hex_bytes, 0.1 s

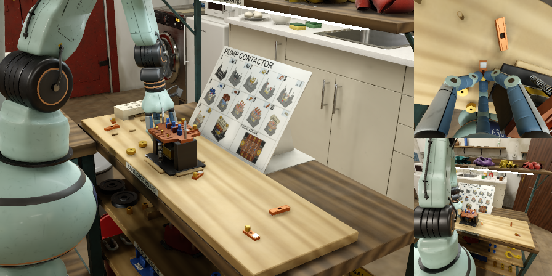R -130 538 1330, 10 100 -1, 33 -4 -94, 5, tips 0 -10 146, 10 5 146, -9 6 146. Base. Camera 589, 0 37 93, 100 0 0

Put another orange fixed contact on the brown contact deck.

81280873B800800800E7D800800800800800800800800800800800800
